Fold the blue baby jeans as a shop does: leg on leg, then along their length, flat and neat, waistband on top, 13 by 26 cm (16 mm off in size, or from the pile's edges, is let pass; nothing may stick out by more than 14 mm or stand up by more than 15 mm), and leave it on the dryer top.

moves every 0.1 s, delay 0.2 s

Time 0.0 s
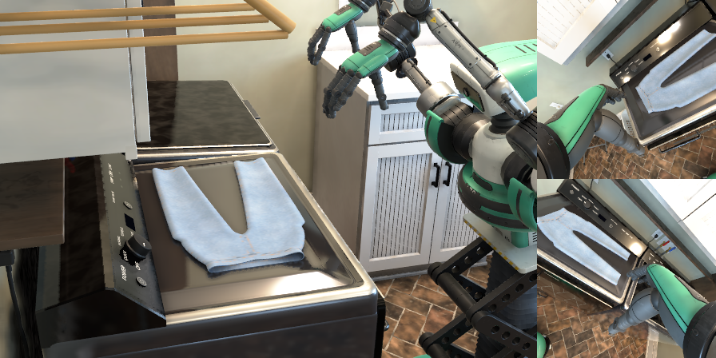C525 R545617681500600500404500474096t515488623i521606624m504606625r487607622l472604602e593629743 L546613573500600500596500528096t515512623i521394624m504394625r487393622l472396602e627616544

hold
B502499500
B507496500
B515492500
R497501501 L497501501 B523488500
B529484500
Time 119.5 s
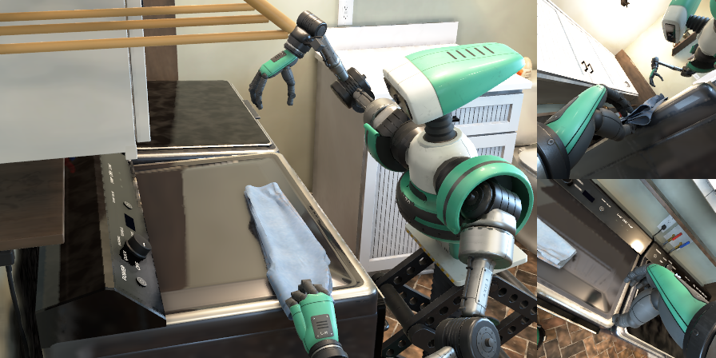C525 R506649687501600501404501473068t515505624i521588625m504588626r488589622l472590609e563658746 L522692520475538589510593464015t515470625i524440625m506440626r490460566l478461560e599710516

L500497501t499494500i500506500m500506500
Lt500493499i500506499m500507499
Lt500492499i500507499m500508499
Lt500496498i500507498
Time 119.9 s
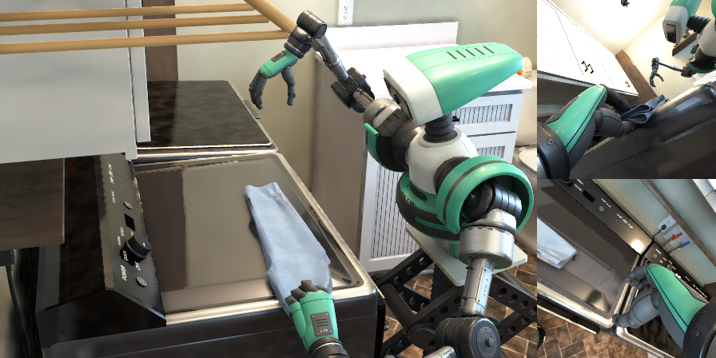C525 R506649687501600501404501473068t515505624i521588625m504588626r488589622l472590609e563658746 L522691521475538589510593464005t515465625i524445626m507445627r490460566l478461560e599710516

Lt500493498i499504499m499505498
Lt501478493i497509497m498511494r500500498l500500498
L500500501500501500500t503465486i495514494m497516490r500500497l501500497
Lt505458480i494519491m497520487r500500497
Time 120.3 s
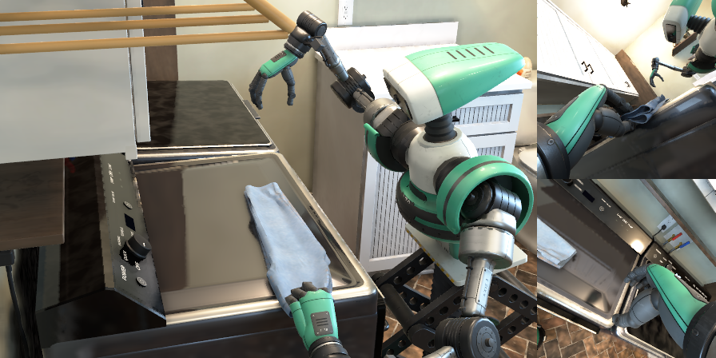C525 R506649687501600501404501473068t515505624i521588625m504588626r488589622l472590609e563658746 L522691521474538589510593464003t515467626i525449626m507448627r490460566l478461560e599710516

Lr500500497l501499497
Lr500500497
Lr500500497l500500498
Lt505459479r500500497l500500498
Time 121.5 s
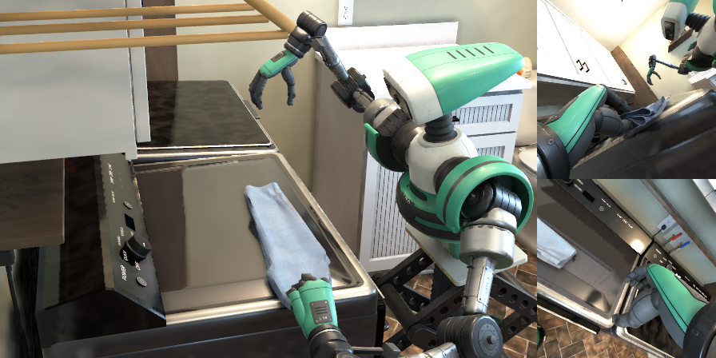C525 R506649687501600501404501473068t515505624i521588625m504588626r488589622l472590609e563658746 L522687522476544587511590457001t515464626i523448626m507449627r490459557l478459551e599707514

L498483507492500498500r499498499
L498483509492500498500
L498482510492500498500r500499500
L498481511492500498500
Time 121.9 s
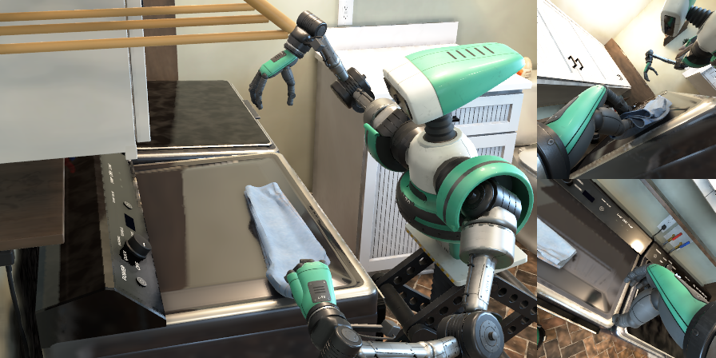C525 R506649687501600501404501473068t515505624i521588625m504588626r488589622l472590609e563658746 L521681524478553582514585449001t515464626i523448626m507449627r490458556l478458551e598704512

L498480511492500498500
L497480512491500498500
L497480514491500498500
L497479515491500498500i495519491
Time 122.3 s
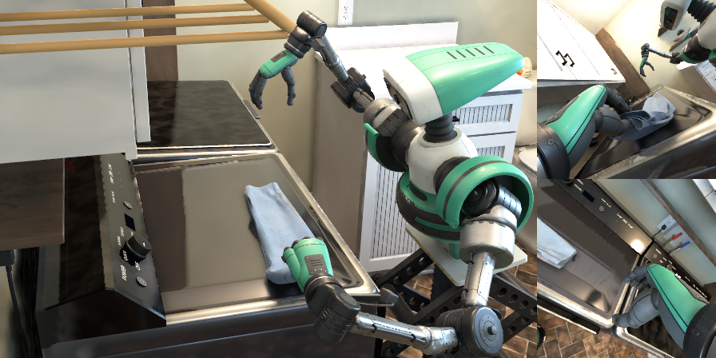C525 R506649687501600501404501473068t515505624i521588625m504588626r488589622l472590609e563658746 L520674528480563575516578439001t515465626i523448626m507449627r490457556l478458551e596700510

L497479517491500498500
L496479517490500498500
L496479518490500498500e489481497
L496479519490500498500
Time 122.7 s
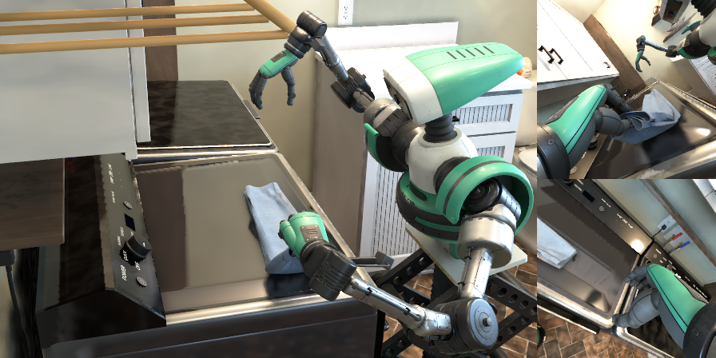C525 R506649687501600501404501473068t515505624i521588625m504588626r488589622l472590609e563658746 L519666534482573566518569430001t515465626i524449626m507449627r490457556l478458551e593694508

L496479520490500498500
L496479521491500498500
L496480521491500498500
L496481521490500498500m497520488
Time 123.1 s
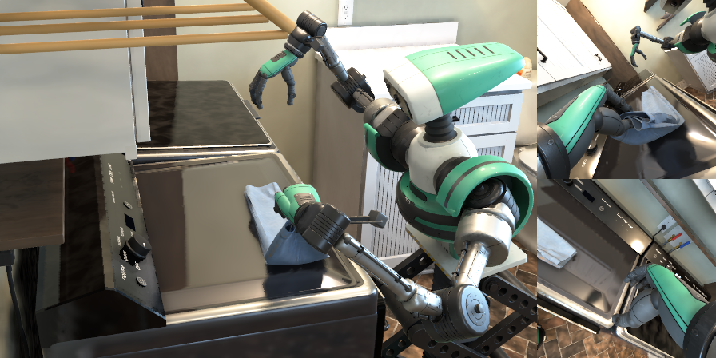C525 R506649687501600501404501473068t515505624i521588625m504588626r488589622l472590609e563658746 L517659541485582555520557421001t515465626i525449626m507449627r490457556l478458551e587687508

L495482521490500498500
L495483522491500498500
L495484522491500498500
L495484522491500498500
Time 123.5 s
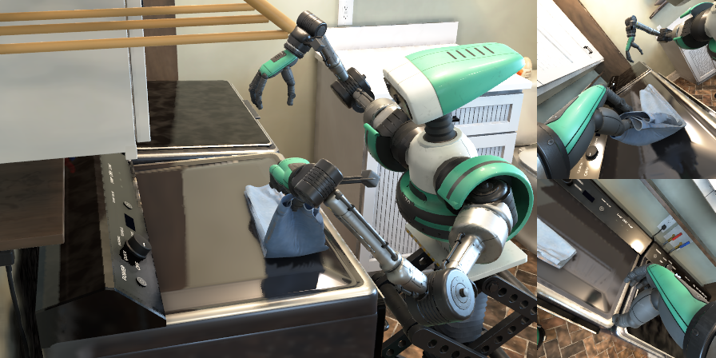C525 R506649687501600501404501473068t515505624i521588625m504588626r488589622l472590609e563658746 L515651549488589544522545414001t515465626i525450626m507449627r490457556l478458551e580679510

L496485522491500498500
L496487522491501498500
L496488521491501499500
L496489521492500499500
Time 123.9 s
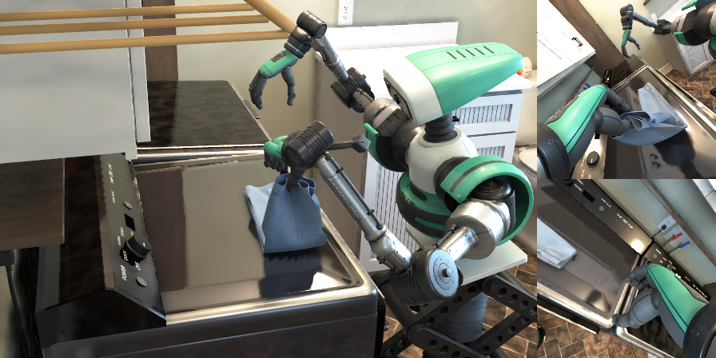C525 R506649687501600501404501473068t515505624i521588625m504588626r488589622l472590609e563658746 L513645557492594532523533409000t515465626i525450626m507449627r490457556l478458551e573671514

L496490520492500499500e490480510
L496492519492500498500e493476508
L496492518493500498500e496478507
L497493517493500499500
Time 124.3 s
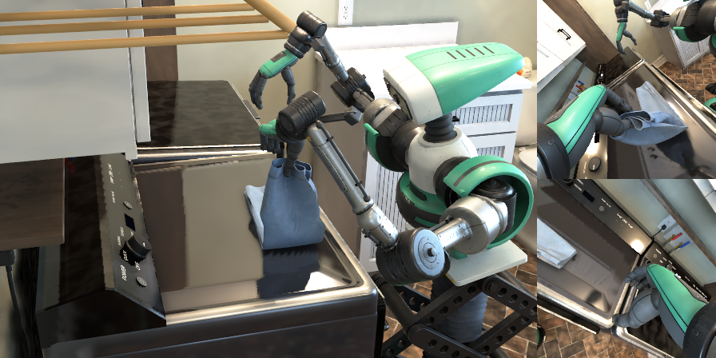C525 R506649687501600501404501473068t515505624i521588625m504588626r488589622l472590609e563658746 L511641565494598521523521405000t515465626i525450626m507449627r490457556l478458551e567663519

L497494516494500499500
L497495515494500499500
L497496514495500499500
L498497513495500499500e495487509
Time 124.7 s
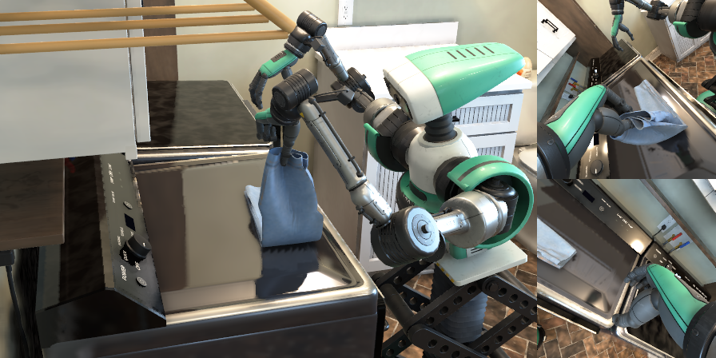C525 R506649687501600501404501473068t515505624i521588625m504588626r488589622l472590609e563658746 L510639572497599511523511403000t515465626i525450626m507449627r490457556l478458551e564656522

L499498509496500499500e500489504
Le500493502
L500499501
hold
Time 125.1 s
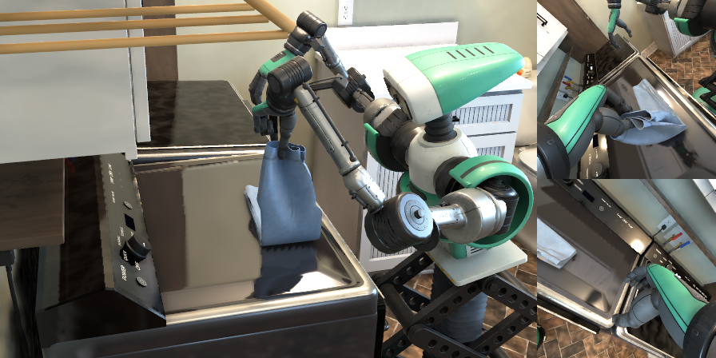C525 R506649688501600501404501473068t515505624i521588625m504588626r488589622l472590609e563658746 L509638577499600504524504403000t515465626i525450626m507449627r490457556l478458551e562651526

hold
hold
hold
L500497502499500500500
L499495504497500499500e499490505
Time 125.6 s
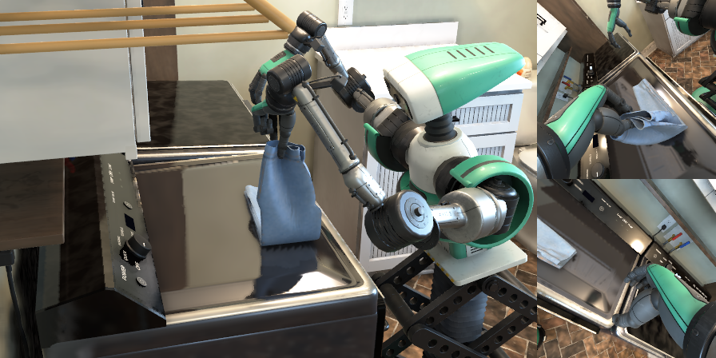C525 R506649687501600501404501473068t515505624i521588625m504588626r488589622l472590609e563658746 L508638577499600504524504403000t515465626i525450626m507449627r490457556l478458551e562651526

L499494506496501499500e500486506
L499494507496501499500e501486506
L499493510496500500500e498486509
L498496511495500499500e497490511
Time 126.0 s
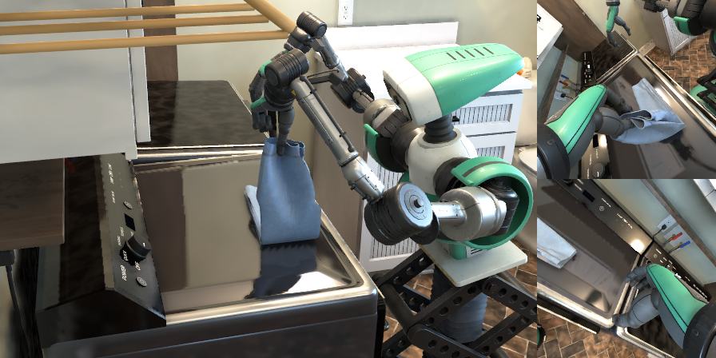C525 R506649687501600501404502473068t515505624i521588625m504588626r488589622l472590609e563659746 L508636578500600500523500403000t515465626i525450626m507449627r490457556l478458551e562648528

L497497513495500499500
L497496514495501499500
L497498516494501499500e498486514
L496499518494500499500e498484515
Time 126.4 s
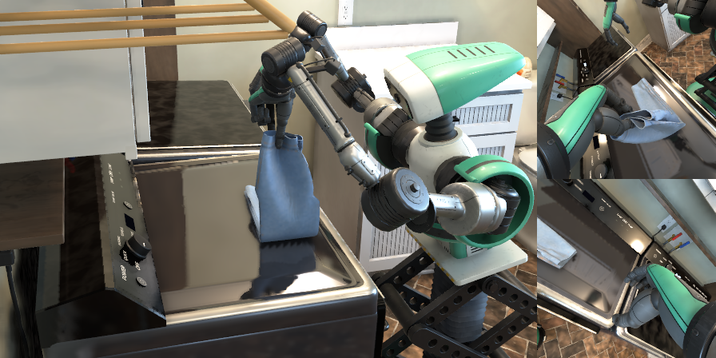C525 R506649687501600501404501473068t515505624i521588625m504588626r488589622l472590609e563658746 L507634583501600494523494403000t515465626i525450626m507450627r490457556l478458551e561643532

L496501519494500499500e496486517
L496501520494500499500e496490518
L496505521494501499500e496492518
L495505522494501499500e497490519
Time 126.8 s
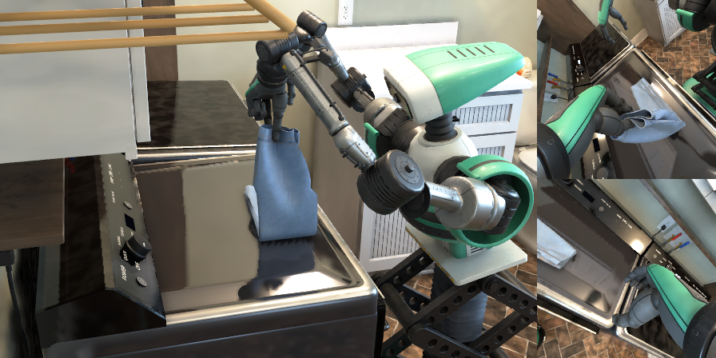C525 R506649687501600501404501473068t515505624i521588625m504588626r488589622l472590609e563658746 L505634589503599485522485404000t515465626i525450626m507450627r490457556l478458551e559637538

L495507523494501499500t505458479e498489519
L496507523494500499500e500489518
L497509522494500499500e500489518
L496510521494500499500e499492519
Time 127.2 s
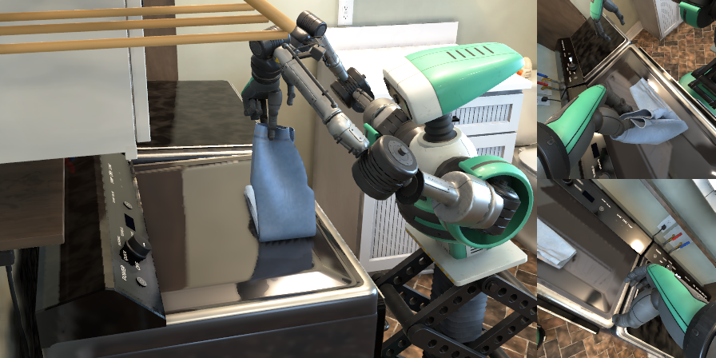C525 R506649687501600501404501473068t515505624i521588625m504588626r488589622l472590609e563658746 L503637598505597477521477405000t515465626i525450626m507450627r490457556l478458551e558633546

L495511520495500499500
L496512520495501499500
L496512518495501500500
L497511517495500500500
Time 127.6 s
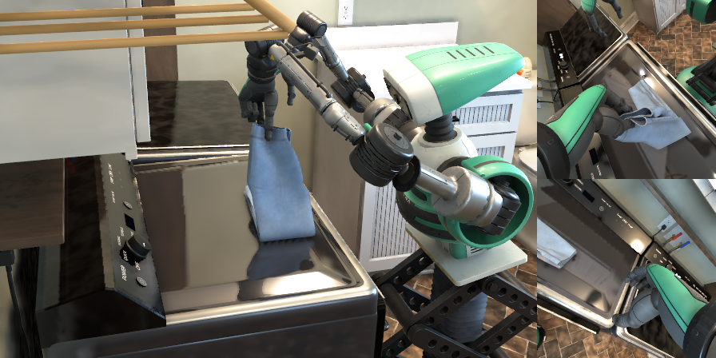C525 R506649688501600501404501473068t515505624i521588625m504588626r488589622l472590609e563658746 L501641606507595470520469407000t515465626i525450626m507450627r490457556l478458551e557630554

L497511515496500499500
L498511514496500499500e499498515
L498510511496500499500e501496513
L499508509497500500500e501496509
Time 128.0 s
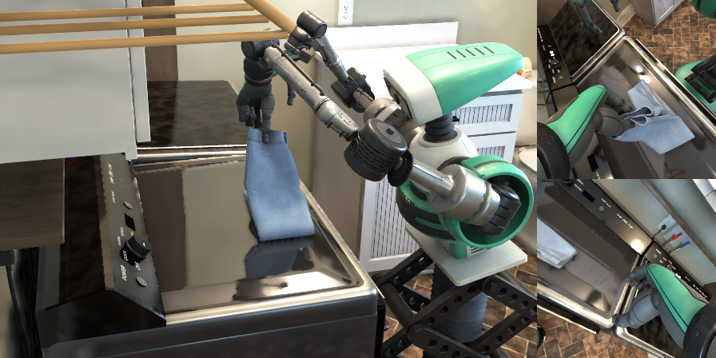C525 R506649688501600501404501473068t515505624i521588625m504588626r488589622l472590609e563658746 L500646613508593464519463409000t515465626i525450626m507450627r490457556l478458551e555631561

L499505506
hold
hold
hold
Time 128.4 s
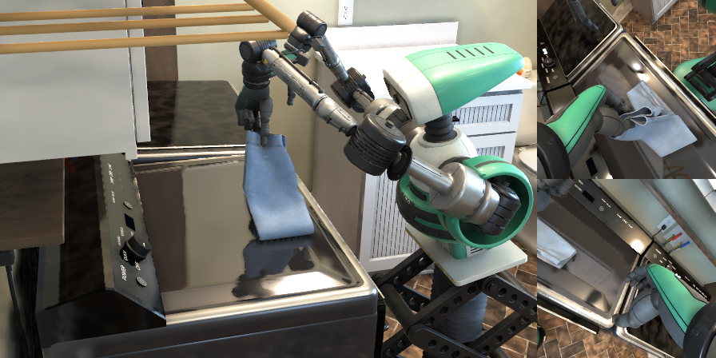C525 R506649688501600501404501473068t515505624i521588625m504588626r488589622l472590609e563658746 L499649616508591460519460411000t515465626i525450626m507450627r490457556l478458551e555630565

hold
L501499500
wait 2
L500502502499500500500
L499505505
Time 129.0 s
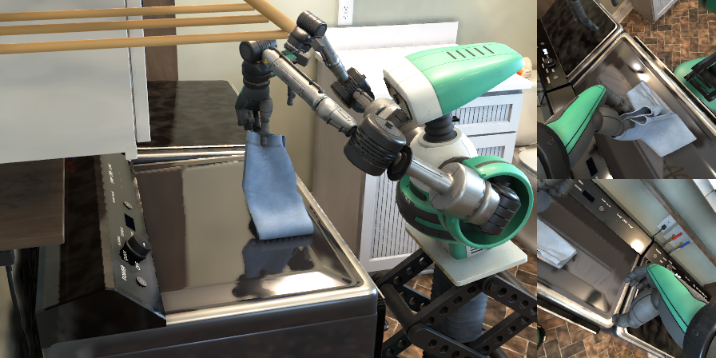C525 R506649688501600501404501473068t515505624i521588625m504588626r488589622l472590609e563658746 L499649616508592461519460410000t515465626i525450626m507450627r490457556l478458551e555630565

L498507508498501499500e501499509
L498508508
L499508509498500500500
L499511509
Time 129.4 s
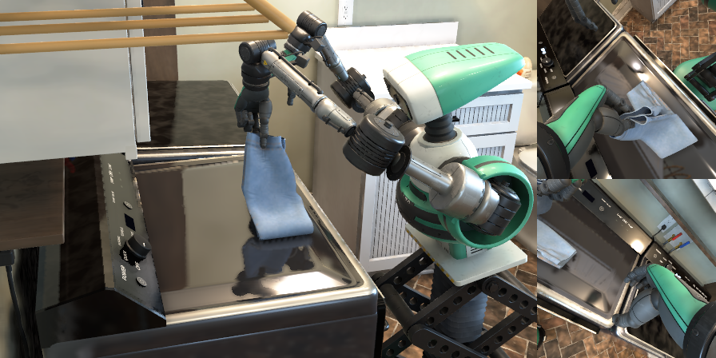C525 R506649687501600501404501473068t515505624i521588625m504588626r488589622l472590609e563658746 L499651617509591459519458411000t515465626i525450626m507450627r490457556l478458551e555630567

L498511509498500500500
L497512509
L498512509498500499500
L498513509498500499500
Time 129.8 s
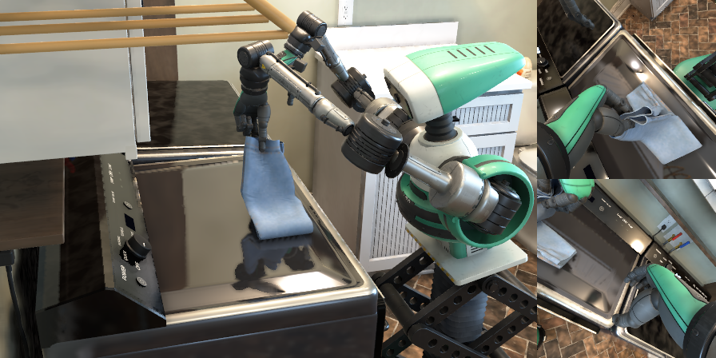C525 R506649687501600501404501473068t515505624i521588625m504588626r488589622l472590609e563658746 L498655621509590457518456412000t515465626i525450626m507450627r490457556l478458551e554631570

L499514509498500500500
L498514509498501500500
L498514508498501500500
L499515508497500500500
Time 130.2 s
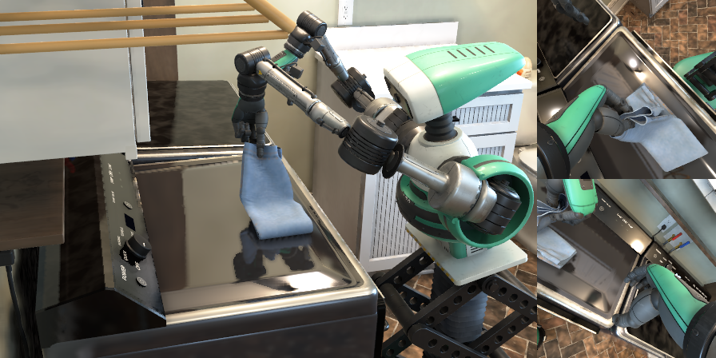C525 R506649688501600501404501473068t515505624i521588625m504588626r488589622l472590609e563658746 L497660624510589455518454413000t515465626i525450626m507450627r490457556l478458551e553633573

L499515507497500500500
L499515507
L499515506498500499500
L499515506498500499500
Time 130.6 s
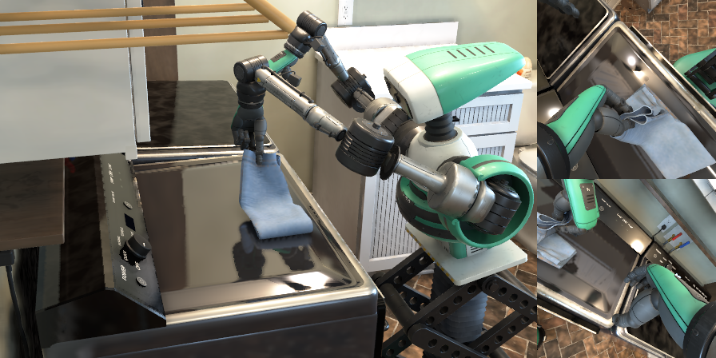C525 R506649688501600501404501473068t515505624i521588625m504588626r488589622l472590609e563658746 L496666627510587452517451415000t515465626i525450626m507450627r490457556l478458551e552636576

L499514505498500500500
L500514505498500500500
L500513503498500500500
L500513503498500500500e500502503
